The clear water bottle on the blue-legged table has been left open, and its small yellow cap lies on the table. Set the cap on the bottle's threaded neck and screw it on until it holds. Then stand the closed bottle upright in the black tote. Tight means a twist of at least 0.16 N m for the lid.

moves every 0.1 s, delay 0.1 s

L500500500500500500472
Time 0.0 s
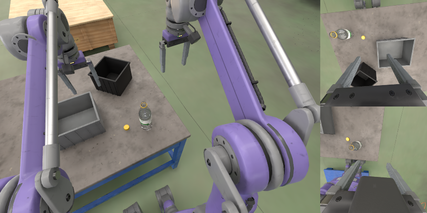C554 R515602371500600500589500546080e536559273 L431615354500600500411500454080e453571256

R498507496503499503500 L503508500500499500500
R496518490507497507500 L508520500500498500500
R493528483511495511500 L514532499500497500500
R491535479515494514500 L518541500500497500500
R489540476517493516500 L520548500500496500500
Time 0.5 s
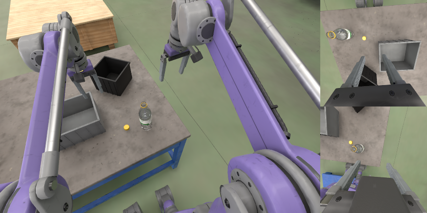C554 R512611365487598512586505551080e539556260 L436625354500600500413500451052e454569253

R489543474519493516500 L521551501500495500500
R488543474520493516500 L522552501500495500500
R489543474520493516500 L522552500500496500500
R488542475520493515500 L521552500500496499500
R487541477521494515500 L519552501500496499500
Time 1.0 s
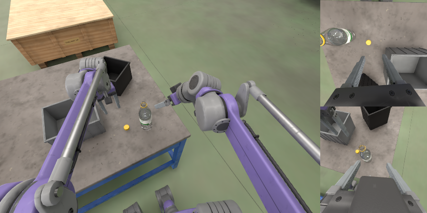C554 R506635351455579542576508565080e542558227 L447654354500600500417500444052e457568253

R486538482520495514500 L516547501500496500500
R486533487517496511500 L513541500500497500500
R486526494514497509500 L509534500500498500500
R485519502511498507500 L505528501500498500500
R488513505506498504500 L502520501
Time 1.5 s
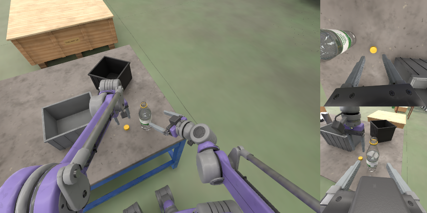C554 R497654345436547561569500572080e541556236 L455679355500600501421500439052e458573261

R494506503502499501500
hold
L500499499
hold
R497502503 L500503500
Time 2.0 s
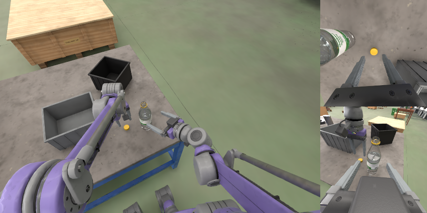C554 R496655346435545562569500573080e541555242 L455681355500600501421500439052e458574262

R492504508 L500508500
R487507513 L499512499499500500500
R482511517 L499516499
R480513519499500500500 L500517500
R481513518 L500517500
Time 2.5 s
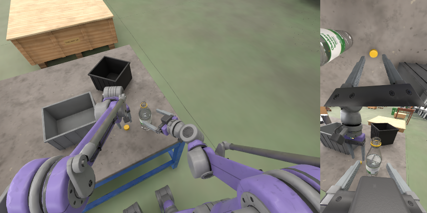C554 R489659352435545561569500572080e540555253 L455687354500600500421500439052e458576264

R483512516 L500515499
R485511514 L500513499
R487509512 L500511500
R490506509 L500509500
R494504506 L500506500
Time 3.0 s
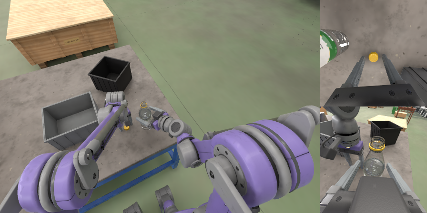C554 R481665360435546561569500572080e536558270 L455695354500600500421500439052e458579267

L500503500500499500500
hold
hold
hold
R500500500500500500493 L501500500500500500493
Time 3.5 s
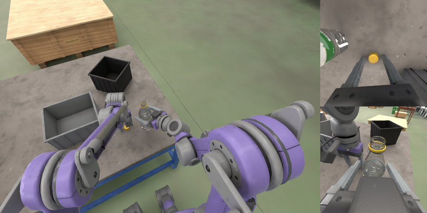C554 R480666361435546561569500573080e535559272 L455696354500600500422500438052e458580268

hold
hold
R500500500500500500493 L500499500500500500493
hold
R500500500500500500493 L500500500500500500493
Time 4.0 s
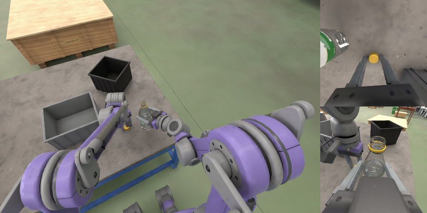C554 R480666361435546561569500573066e535559272 L455696354500600500422500438040e458580268

hold
R500500500500500500493 L499500500500500500493
hold
R500500500500500500493 L500500500
R500500500500500500504 L501492500500499500500
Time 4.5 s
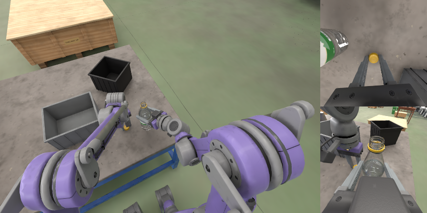C554 R480666361435546561569501572062e535559272 L455696354500600500422500438031e458580268

L502478500500496500493
L505464500500488500504
L509455501500478500500
L511450501500470500500
L513449501500466500500
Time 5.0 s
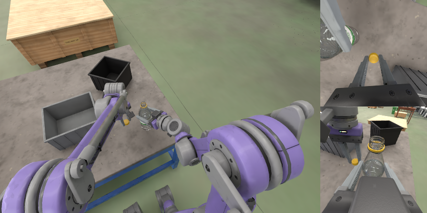C554 R480666361435546561569501572062e535559272 L458678355500600499440500420031e459574262

L514448502500465500500
L513448502500465500500
L514449502500464500500
L516450502500463500500
L518453503500463500500
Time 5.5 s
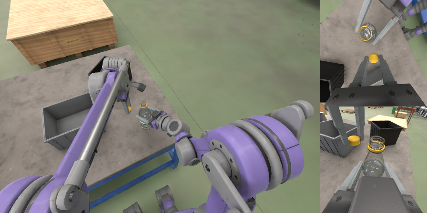C554 R480666361435546561569501572062e535559273 L467646356500600499510499401031e462568253

L520458503501462500500
L525471503501464500500
L529489504500468500500
L527505504500475500500
L519516503500483500500
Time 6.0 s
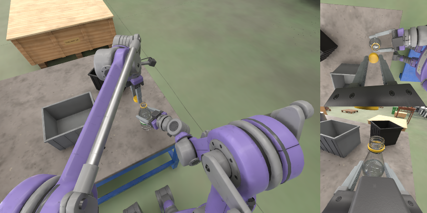C554 R480666361435546561569500572062e535559273 L479634357500600500563500423031e465568254

L510516501500491499500
L504508500
hold
L500500500500500500500
hold
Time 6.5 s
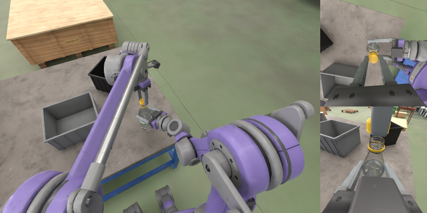C554 R480666361435546561569501572062e535559272 L483639358501600500572499431031e466569255

L500501500
L500503501
L500505502
L500506501
L499505500
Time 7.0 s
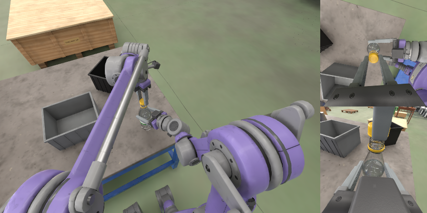C554 R480666361435546561569501572062e535559272 L483641358501600500572499431031e466569255

L499504500
hold
L500502500
hold
L501501499
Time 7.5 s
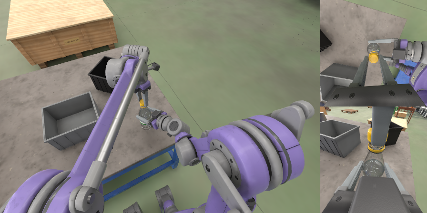C554 R480666361435546561569501572062e535559272 L483642358501600500572499431031e466569256

hold
L501501500
L500502501
L499503501
L499504500
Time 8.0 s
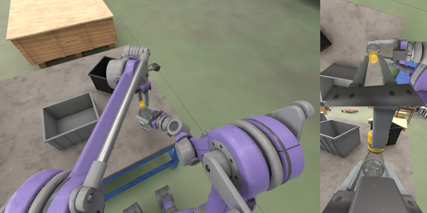C554 R480666361435546561569501572062e535559272 L483643358501600500572499431031e466569256

L500504499
L500503500
L500500500
hold
hold
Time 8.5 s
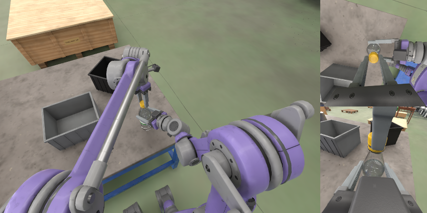C554 R480666361435546561569500572062e535559272 L483644358501600500572499431031e466569256

hold
hold
hold
L500500500500516500500
L500500500500534500500
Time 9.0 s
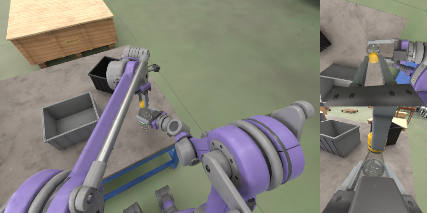C554 R480666361435546561569500572062e535559272 L483644358501600500570499428031e466569256

L500500500500544500500
L500500500500549500500
L500500500501551500500
L500500500501551500500
L500500500500551500500
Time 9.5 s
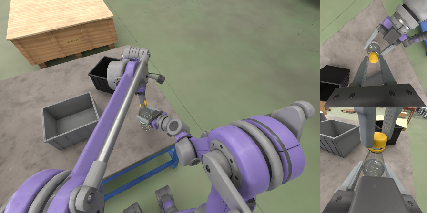C554 R480666361435546561569500572062e535559272 L483644358500600500489500401031e466569256

L500500500500552500500
L500500500501552500500
L500500500501551499500
L500500501500551499500
L500500501500552500500
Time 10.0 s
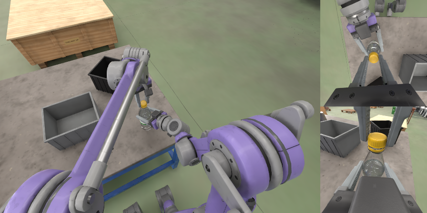C554 R480666361436546561569500572062e535559272 L483644358500600500411500454031e466569256

L500501500501552500500
L500501500501551499500
L500501500500551499500
L501501501500552500500
L501501500500552500500
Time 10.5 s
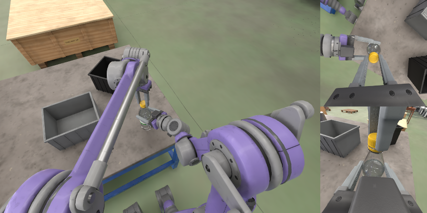C554 R480666361435546561569501572062e535559272 L483644358500600500418500557031e466569256

L501501500500551499500
L500501500500551499500
L500501500500551499500
L501501500500552499500
L501501500500551500500
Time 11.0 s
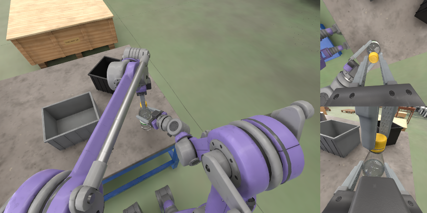C554 R480666361435546561569501572062e535559272 L483645358500600500491500600031e466569256

L500501500500548500500
L500501500500545500500
L500501500500540500500
L500501500500534500500
L500500500500527500500
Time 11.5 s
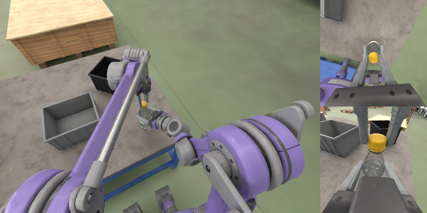C554 R480666361436546562569501572062e535559272 L483645358500600500568500573031e466569256

L500500500500520500500
L500500500500513500500
L500500500500506500504
hold
hold
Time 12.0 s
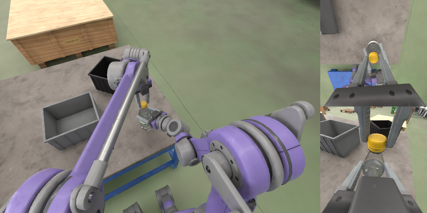C554 R480666361436546562570500572062e535559272 L483645358500600500584500554031e466569256

hold
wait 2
L500501500500500500512
hold
L500500500
hold
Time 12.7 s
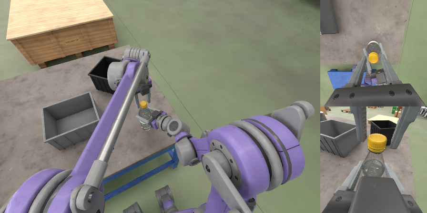C554 R480666361435546561569501573062e535559272 L483645358500600500584500554043e466569256

L498492499
L494479498
R497494504 L481476495
R491484512 L463484491
R485473520500501500500 L451492487
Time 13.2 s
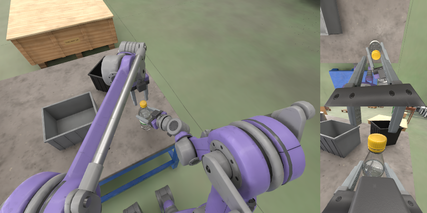C554 R479665362435546561569501573062e535559271 L479638357500600500584500554043e465568254

R481463526 L447495485
R478458530501502501500 L447496485
R476457533 L448497486
R475458535501501500500 L451498487
R474460538501502500500 L457498489
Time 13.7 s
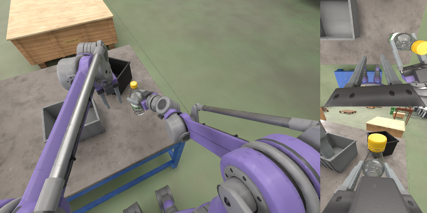C554 R468646377437546562570501571062e538556263 L451635349501600500584500554043e458564246

R471464540 L465498491
R469469542500502501500 L472498492
R468475545500502501500 L481499495
R467482546501502501500 L492499498
R466488548501502500500 L498500500
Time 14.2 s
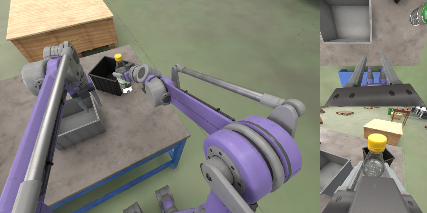C554 R452628399439546564573500569062e533559273 L433634344501600500584500554043e455563243

R465494548500502500500
R465498548
R466501548501502500500
R468502545501502500500
R472502540500502501500
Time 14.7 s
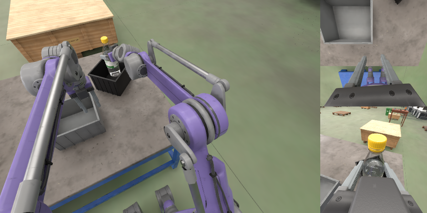C554 R433624426441546567575500566062e519574295 L432634344500600500584500554043e455563243

R477502533
R482502526501501500500
R488501517501501500500
R495500507
hold
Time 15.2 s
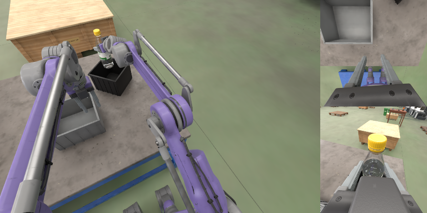C554 R421625443443546568577500564062e509594310 L432634344500600500584500554043e455563243

hold
hold
R500511500
R501523500
R501532500
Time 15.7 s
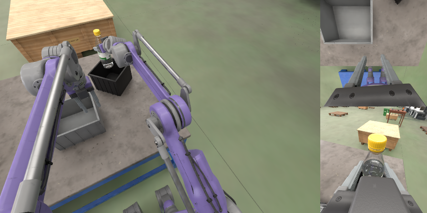C554 R421628443443545568577500564062e509594311 L432634344500600500584500554043e455563243

R501537500
R501541500500501500500
R501542500
R501538500
R501532500
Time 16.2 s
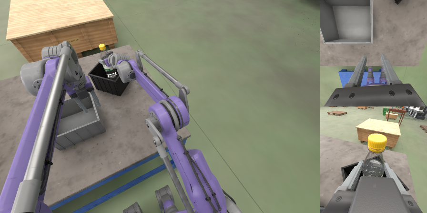C554 R421651443443545569577500564062e508599313 L432634344500600500584500554043e455563243

R501526500
R501522500
R501516500
R501511500
R501505499
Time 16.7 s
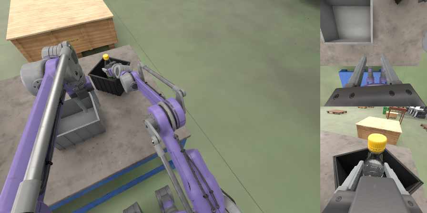C554 R421663444443545569577500564062e507603315 L432634344500600500584500554043e455563243

hold
hold
hold
R500500500500500500518
hold
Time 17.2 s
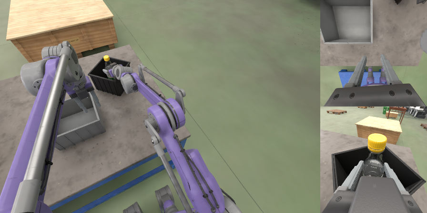C554 R421665444443545569577500564062e507604315 L432634344500600500584500554043e455563243

hold
hold
R501499499
R508494490
R516487480
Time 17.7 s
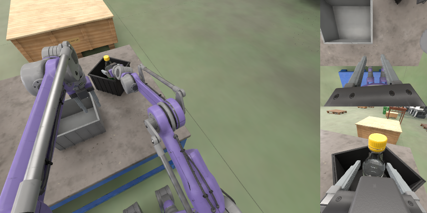C554 R422664443443545569577500564080e508601314 L432634344500600500584500554043e455563243

R523478472
R526471469
R524468471
R519468476
R514473482
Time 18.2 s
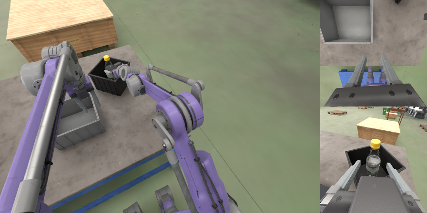C554 R434650428443545569577500563080e517579301 L432634344500600500584500554043e455563243

R511479487
R506488493
hold
hold
hold
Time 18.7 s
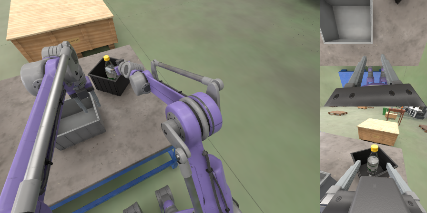C554 R438643423443545569577500563080e519574296 L432634344500600500584500554043e455563243

R500500500
hold
hold
hold
hold
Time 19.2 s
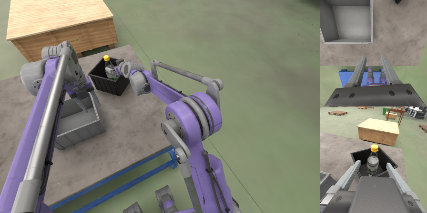C554 R438643423443545569577500564080e519574296 L432634344500600500584500554043e455563243

hold
hold
hold
hold
hold
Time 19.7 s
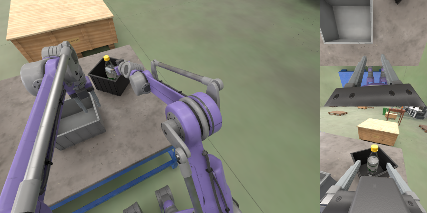C554 R438643423443545569577500564080e519574296 L432634344500600500584500554043e455563243

done
